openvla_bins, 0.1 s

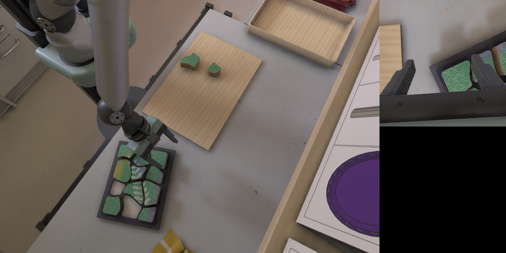R -74 80 675, 48 53 70, -52 81 -27, 81. Camera 758, -3 -33 -94

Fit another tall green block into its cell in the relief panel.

136 113 134 128 129 132 187
